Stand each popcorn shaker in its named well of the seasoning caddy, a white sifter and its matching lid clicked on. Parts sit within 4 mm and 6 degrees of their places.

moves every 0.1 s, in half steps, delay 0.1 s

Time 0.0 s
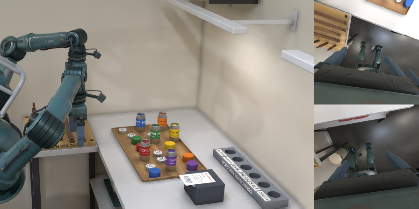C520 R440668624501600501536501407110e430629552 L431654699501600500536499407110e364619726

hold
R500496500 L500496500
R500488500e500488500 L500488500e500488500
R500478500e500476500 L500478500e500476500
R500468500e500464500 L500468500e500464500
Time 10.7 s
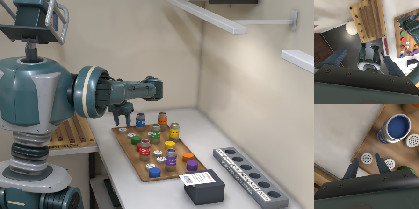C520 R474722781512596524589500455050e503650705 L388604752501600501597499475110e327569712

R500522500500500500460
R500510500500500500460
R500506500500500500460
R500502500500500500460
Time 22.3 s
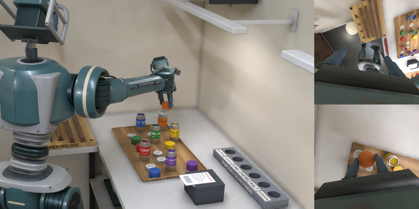C520 R523694787519596519572500430045e508639703 L388604752501600501597499475110e327569712

R495500522
hold
R502502500
hold
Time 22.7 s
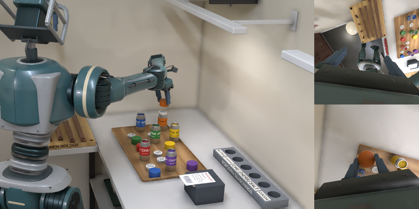C520 R522693791520596520572500430045e505639706 L388604752501600501597499475110e327569712

hold
hold
R498510498
R498520496
R498528494
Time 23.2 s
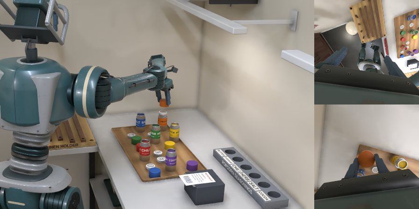C520 R522694791520596520572500430045e505639706 L388604752501600501597499475110e327569712

R496530494
R496532496
R498532498
R500532500
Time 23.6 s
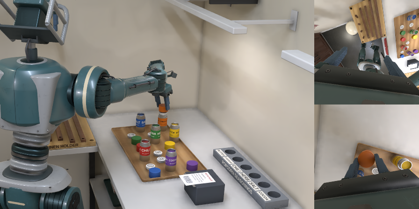C520 R521700790520596520572500430045e505642705 L388604752501600501597499475110e327569712

R500534500
R500532500
R500530500
R502534498
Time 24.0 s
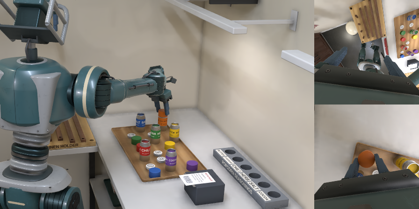C520 R521706790520596520572500430045e504645706 L388604752501600501597499475110e327569712

R502542498
R504542498
hold
hold
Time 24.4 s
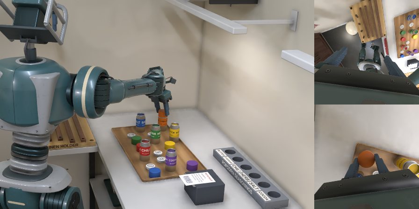C520 R521707790521595522572500430046e504645706 L387604751501600501597499475110e327569712

R502520498
R504500496
R508484494496504504500
R516470487498506502500
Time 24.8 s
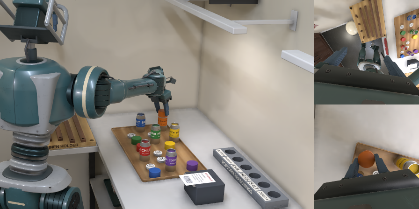C520 R521707790520596521572500430045e505645705 L388604752501600501597499476110e327570712

R535456473500508500500
R559458454500512500500
R576468441500514500500
R582476435500514500500
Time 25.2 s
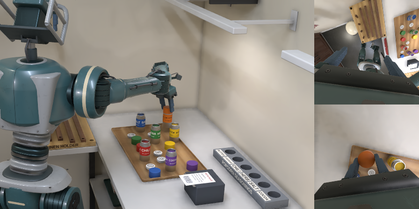C520 R530699783521596518566500425045e514640697 L388604752501600501597499475110e327569712

R584484431500512500500
R584490431500512500500
R582494429500512500500
R580494427498512500500
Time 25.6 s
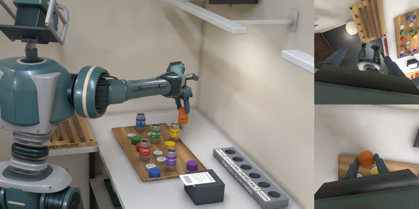C520 R546696770522596517560500420045e521639687 L388604752501600501597499475110e327569712

R580494423498514500500
R576492423500514500500
R571494420500512500500
R569494418500512498500
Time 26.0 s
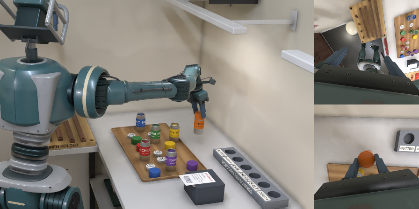C520 R562695754523596514552500414045e528638675 L388604752501600501597499475110e327569712

R567494416500514498500
R565494414500514500500
R563494412500512500500
R561492410500512500500
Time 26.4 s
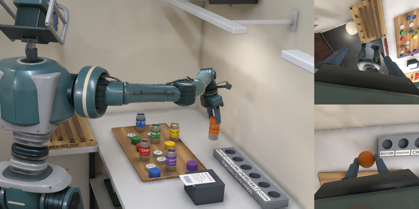C520 R576694736525596512543500410045e532638661 L388604752501600501597499475110e327569712

R559492410498512500500
R559494408498514500500
R555494412500514500500
R549494418500512500500
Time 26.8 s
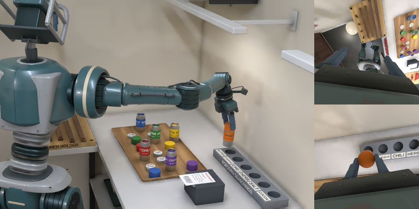C520 R589692716526596509535500406045e533637650 L388604752501600501597499475110e327569712

R538494437500510500500
R525496457500508498500
R511498482
R504500494
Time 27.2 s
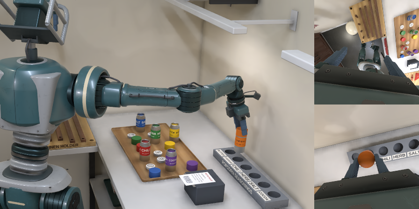C520 R598691702527596508527500404045e533636642 L388604752501600501597499475110e327569712

hold
R500500500
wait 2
R496512500
R494524500
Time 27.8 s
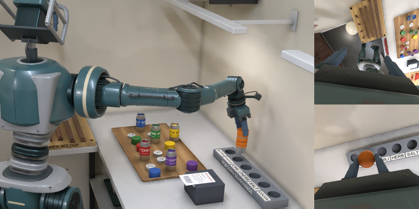C520 R598692702527596507527500404045e533636642 L388604752501600501597499475110e327569712

R492532498
R492532498
R494534500
R498534500
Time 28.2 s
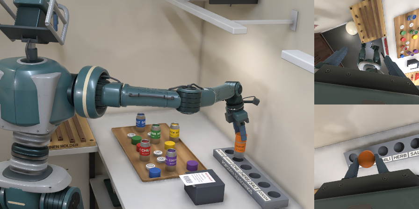C520 R596698701527596507527500404045e533637641 L388604752501600501597499475110e327569712

R500532500
R500530500
R498524500
R498514500
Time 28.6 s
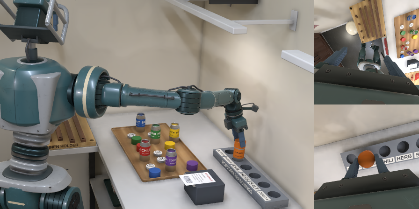C520 R596705702527596507527500404045e533638642 L388604752501600501597499475110e327569712

R500508500
hold
hold
R500504500498500502513
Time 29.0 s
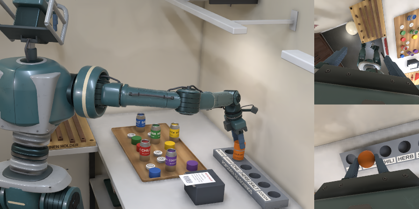C520 R596706702527596508527500404045e533639642 L388604752501600501597499475110e327569712

R500500500
hold
hold
hold
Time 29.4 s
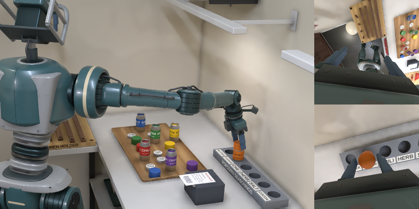C520 R596706702527596507527499404058e533639643 L388604752501600501597499476110e327569712

hold
R500482502500504500500
R494464504500508502500
R478454515500512504500
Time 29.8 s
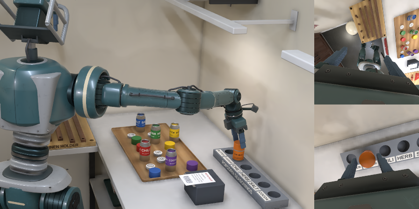C520 R596702702526596506524500403058e533638642 L388604752501600501597499475110e327569712

R459454531500516504500
R436470550498520504500
R420490563498520504492e501494526
R410500569498518504500e501494534
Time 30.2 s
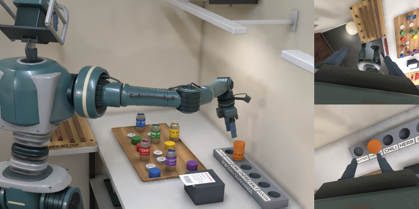C520 R583696712524597503511500401058e533637646 L388604752501600501597499475110e327569712

R410500567500518506500
R410500567500520506500
R410502569500520506500
R408502569500518504500
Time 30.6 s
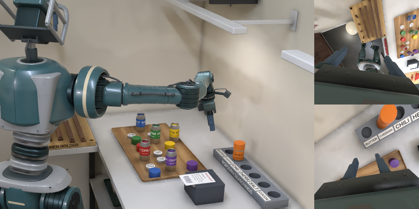C520 R564696726520598499497500400050e533637655 L388604752501600501597499475110e327569712

R408502569500518506500
R410500569500520506500
R410502569500520506500
R410502569500518504500e478496567
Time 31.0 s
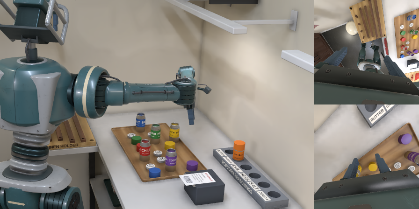C520 R545696741516599497483500401050e530638669 L388604752501600501597499475110e327569712

R410500569502518504500e474496569
R412498569502518504500
R410500569500520506500
R408502569500520506500
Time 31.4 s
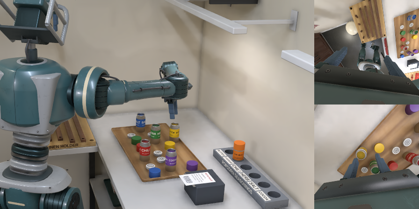C520 R528696754513599496472500404050e526638680 L388604752501600501597499475110e327570712

R412504567502518504500
R424516557502518504500
R439534546502518504500
R461562529504518504500
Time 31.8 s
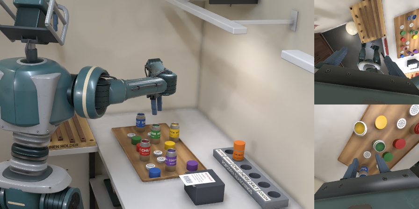C520 R511698767509599495458499409050e516640695 L388604752501600501597499475110e327570712

R482580513504518504500
R496572502502516504500
R500552500502510504500
R500526500502504502500
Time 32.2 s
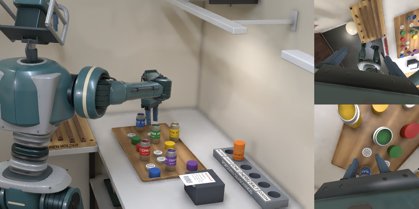C520 R508712770506600496448499415050e511647699 L388604752501600501597499475110e327570712

hold
hold
hold
hold
R500514498
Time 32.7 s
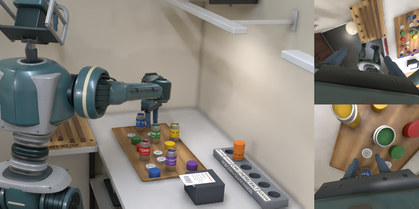C520 R508715770505600496447500415050e511648699 L388604752501600501597499475110e327570712

R502528496
R502542496
R500548496
R500542498
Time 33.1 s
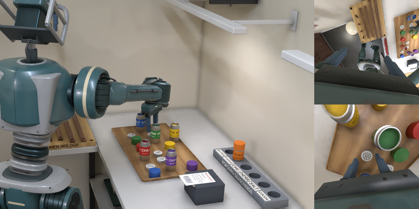C520 R508721770505600496447500415050e510651699 L388604752501600501597499475110e327570712

R500530500500502500460
R500516500500502500460
R500506500500500500460
R500502500500500500460
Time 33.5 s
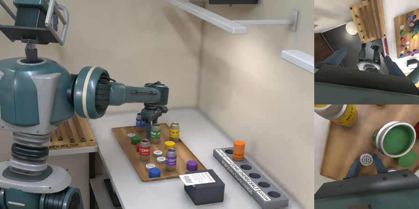C520 R508726770505600496446499416038e509654699 L388604752501600501597499475110e327570712

hold
hold
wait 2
R500482500
R500460500
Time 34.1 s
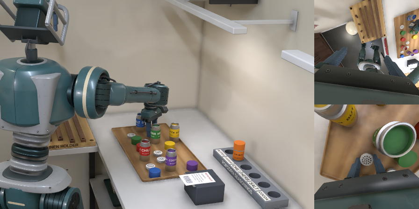C520 R508725769505600496446499416036e509653699 L388604752501600501597499475110e327570712

R504428498
R504406494
R507398484
R511408470
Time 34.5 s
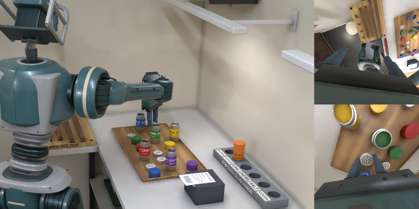C520 R508708768505600496446500416036e514645696 L388604752501600501597499475110e327570712

R518432447500500500500
R524460431
R524482435
R516492451
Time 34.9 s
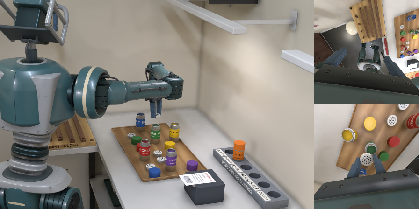C520 R513697755505600497446500416036e523641684 L388604752501600501597499475110e327570712

R507498476
hold
R500502500
hold
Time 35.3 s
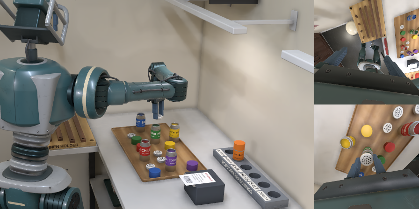C520 R514697752505600496446500416036e525641681 L388604752501600501597499476110e327570712

hold
hold
R496510502
R492520504
R490526504
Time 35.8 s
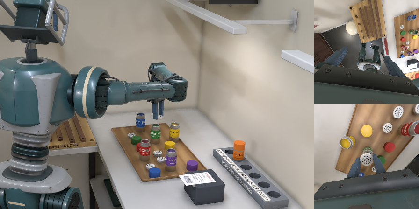C520 R513698752505600496446500416036e525641681 L388604752501600501597499475110e327570712

R490528504
R494528502
R498528500
R498528498
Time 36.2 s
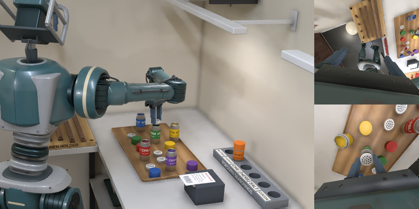C520 R512704753505600496446500416036e524643682 L388604752501600501597499475110e327570712

R498526500
R500524500
R500530500
hold
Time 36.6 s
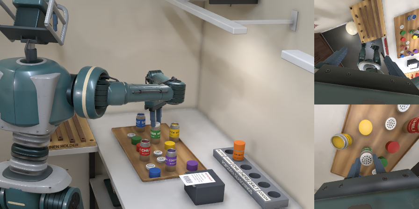C520 R511707753506600497446500416036e524644683 L387604751501600501597499475110e327570712

R500530498
hold
hold
R500518498
R500508498
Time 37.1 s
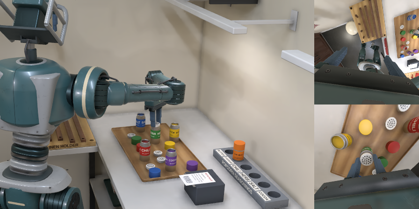C520 R511707753506600497446500416036e523645683 L387604751501600501597499475110e327570712

R500504500
R500500500500498500522
hold
R500500500500500500500
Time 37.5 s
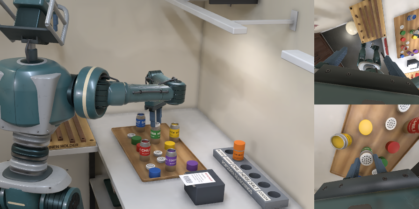C520 R511707753506600497447500415049e524644682 L388604752501600501597499476110e327570712

hold
hold
hold
R498484500500498498500
R492470498
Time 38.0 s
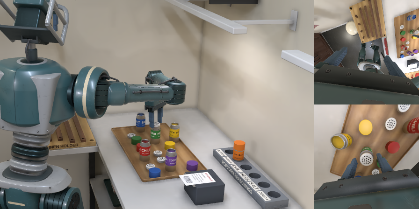C520 R511707753506600496447500415058e524644682 L388604752501600501597499475110e327570712

R474460497498496498500
R454466496498494496500e494478514
R440492494498492496500e491490518
R438526492498492496500
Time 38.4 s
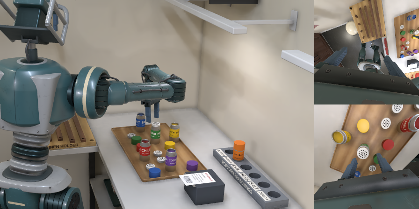C520 R506700752508600496449500414058e523641684 L388604752501600501597499475110e327570712

R442556492496492496500
R450566494496494496500
R464556495498496496500
R478540497500496498500
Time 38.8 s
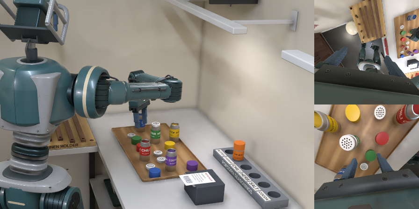C520 R493711751512599494454500411058e519646689 L388604752501600501597499476110e327569712

R488520496
hold
R500500500
hold
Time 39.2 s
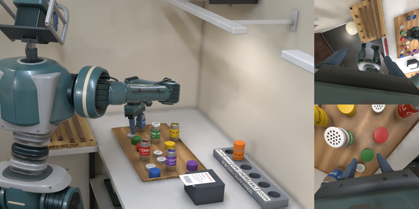C520 R491714750512599494456500410058e519647689 L388604752501600501597499475110e327569712

hold
hold
R500514500
R500530498
R498544498
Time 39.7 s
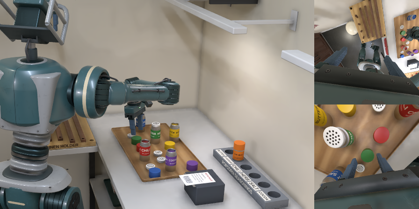C520 R491716750512599494455500410058e519648689 L388604752501600501597499475110e327569712

R498546498
R500540498
R500528500500500500460
R500516500500500500460
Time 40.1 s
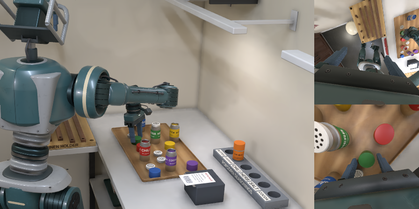C520 R491725750512599494456500410058e518651690 L388604752501600501597499475110e327569712

R500506500500500500460
R500502500500500500460
R500500500500500500490
R500500500500500500490
R500500500500500500490
hold
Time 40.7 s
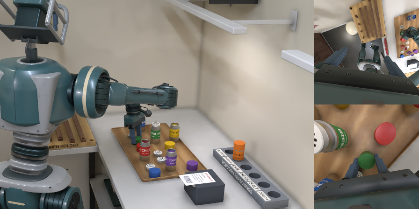C520 R491726750512599494456500410045e517652690 L388604752501600501597499475110e327569712

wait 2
R502480500
R502456500
R506424502
R514404504
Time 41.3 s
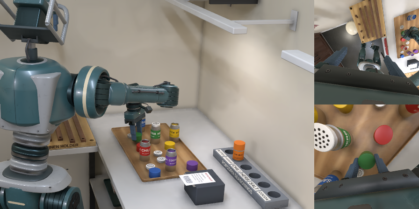C520 R491720750512599494455500410045e518651690 L388604752501600501597499475110e327569712

R532396503
R550404504
R574428506
R588454507
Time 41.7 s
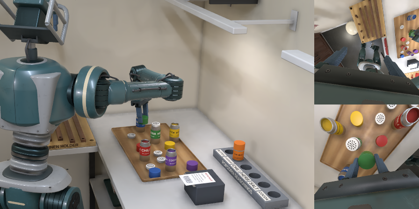C520 R501698751512599494456500410045e522641685 L388604752501600501597499475110e327569712

R578476505
R556488504
R530496501
hold
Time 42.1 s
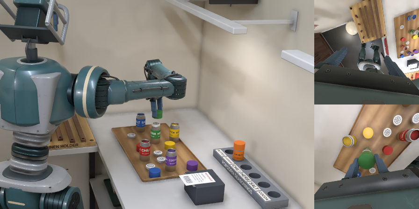C520 R514694751512599493455499411045e524639683 L388604752501600501597499475110e327569712

hold
hold
hold
R496512502
R492522504
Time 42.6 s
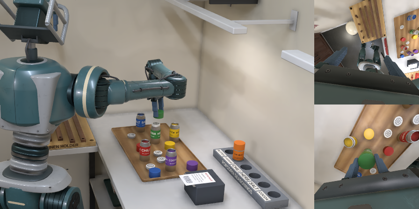C520 R514694751512599494455500410045e524639683 L388604752501600501597499475110e327569712

R490530506
R490532506
R494534504
R498532500
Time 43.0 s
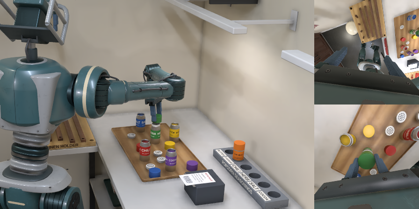C520 R512701753512599494456500410045e523641684 L388604752501600501597499475110e327569712

R500530498
R500530500e498506502
R500532500e498504502
R500530500
